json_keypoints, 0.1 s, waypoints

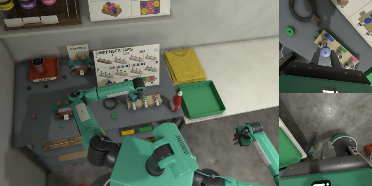R 451 -479 167, -1 0 -100, -95 -30 0, 17. L 567 205 112, 8 5 -100, 87 -50 4, 33. Base. Camera -205 86 1453, 53 7 -85, 28 -96 10
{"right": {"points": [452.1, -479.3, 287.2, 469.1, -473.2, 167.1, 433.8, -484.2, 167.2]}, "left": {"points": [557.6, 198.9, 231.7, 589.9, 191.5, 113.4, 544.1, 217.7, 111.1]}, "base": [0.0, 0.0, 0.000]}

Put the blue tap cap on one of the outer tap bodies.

{"right": {"points": [452.5, -479.0, 287.0, 469.5, -472.9, 167.0, 434.2, -483.9, 167.1]}, "left": {"points": [557.7, 203.4, 229.6, 588.0, 196.7, 111.2, 546.6, 221.1, 109.0]}, "base": [0.1, 0.2, 0.000]}
